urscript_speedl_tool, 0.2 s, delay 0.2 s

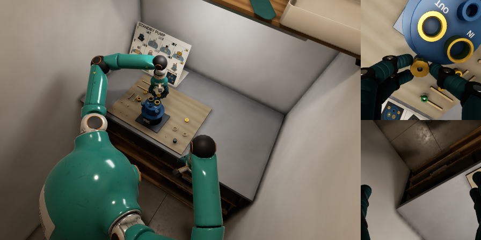R 123 786 296, 0 100 0, -49 0 87, 126, tips 0 -75 146, 12 74 147, -12 74 147. L -21 962 835, 0 100 0, -100 0 -8, 19, tips 0 19 146, 12 -18 146, -12 -17 146. Base. Camera 1145, 9 82 57, 99 -11 0

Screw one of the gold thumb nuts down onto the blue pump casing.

speedl(in_tool([0.000, 0.000, 0.000, 0.00, 0.00, 0.00]), a=5) # right
rq_move(0) # right
set_thumb([0.000, 0.000, 0.000]) # right
set_index([0.000, 0.000, 0.000]) # right
set_middle([0.000, 0.000, 0.000]) # right
speedl(in_tool([0.000, 0.000, 0.000, 0.00, 0.00, 0.00]), a=5) # left
rq_move(203) # left
set_thumb([0.000, 0.000, 0.000]) # left
set_index([0.000, 0.011, 0.000]) # left
set_middle([0.000, 0.006, 0.000]) # left
set_base([0.000, 0.000, 0.00])
